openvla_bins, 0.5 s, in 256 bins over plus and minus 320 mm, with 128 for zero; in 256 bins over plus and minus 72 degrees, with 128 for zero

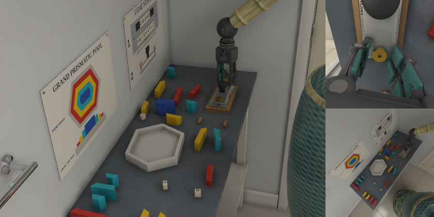R 275 -130 1861, 6 85 53, -82 -26 51, 40. Base. Camera 1791, -5 -85 -52

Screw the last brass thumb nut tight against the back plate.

139 106 109 128 128 128 156 128 128 128
